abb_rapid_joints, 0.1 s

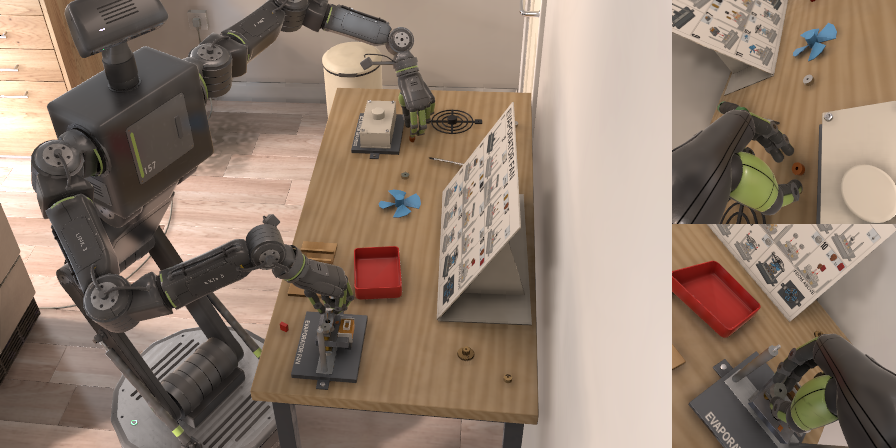R joints 66 27 -62 88 63 -68 6, 558 -41 955, 0 -1 -100, 68 73 -1, 12, tips 14 34 124, 23 61 125, 6 60 125, -10 40 64, -21 39 57. L joints 78 99 -101 70 140 -57 -81, 316 626 901, -1 0 -100, -85 52 0, 28, tips 15 -25 124, 23 -68 125, 6 -68 125, -10 -40 66, -22 -39 60. Torso joints 440. Base. Camera 1350 -926 2193, -49 58 -65, 80 60 -7
T_ROB_R: MoveAbsJ [65.9,26.5,-62.5,87.8,63.0,-67.7,6.1], vmax, fine, tool0;
T_ROB_R: g_MoveTo 12.1;
T_ROB_R: Set_thumb [14.1,33.8,123.7];
T_ROB_R: Set_index [23.5,61.5,125.0];
T_ROB_R: Set_middle [5.9,60.3,124.8];
T_ROB_R: Set_ring [-9.7,39.9,63.9];
T_ROB_R: Set_little [-21.2,39.1,57.3];
T_ROB_L: MoveAbsJ [77.9,99.1,-101.4,70.4,139.7,-56.9,-81.1], vmax, fine, tool0;
T_ROB_L: g_MoveTo 28.5;
T_ROB_L: Set_thumb [15.3,-24.9,124.1];
T_ROB_L: Set_index [23.3,-68.4,125.3];
T_ROB_L: Set_middle [6.0,-68.4,125.0];
T_ROB_L: Set_ring [-9.9,-39.8,66.0];
T_ROB_L: Set_little [-21.7,-38.7,59.9];
Set_torso [439.8];
Set_base [0.0,0.0,0.0];

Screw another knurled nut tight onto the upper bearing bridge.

T_ROB_R: MoveAbsJ [63.8,23.6,-62.1,94.2,42.7,-78.2,39.1], vmax, fine, tool0;
T_ROB_R: g_MoveTo 0.0;
T_ROB_R: Set_thumb [17.1,46.8,119.7];
T_ROB_R: Set_index [22.5,53.5,123.0];
T_ROB_R: Set_middle [5.4,54.1,121.7];
T_ROB_R: Set_ring [-9.7,39.9,60.9];
T_ROB_R: Set_little [-20.2,40.1,54.3];
T_ROB_L: MoveAbsJ [77.9,99.0,-101.3,70.2,139.7,-57.1,-81.1], vmax, fine, tool0;
T_ROB_L: g_MoveTo 28.0;
T_ROB_L: Set_thumb [15.4,-24.9,124.1];
T_ROB_L: Set_index [23.5,-69.1,125.3];
T_ROB_L: Set_middle [6.0,-68.2,124.9];
T_ROB_L: Set_ring [-9.9,-39.8,65.9];
T_ROB_L: Set_little [-21.5,-38.7,60.0];
Set_torso [438.9];
Set_base [0.0,-0.2,0.0];
